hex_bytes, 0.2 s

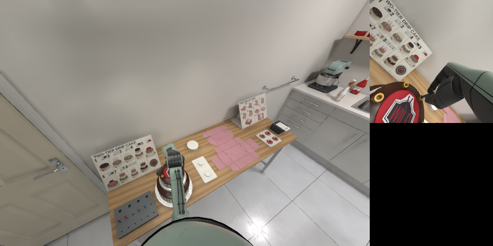R -85 748 488, 17 96 22, -47 -11 87, 0, tips 19 45 149, 22 69 151, 8 52 82, -13 50 73. Base. Head 13 42. Camera 1816, 0 67 74, 100 0 0

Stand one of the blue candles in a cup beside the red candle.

800800800800800800FBC7F77C87FF7F2844802800800800800800800800800800800800
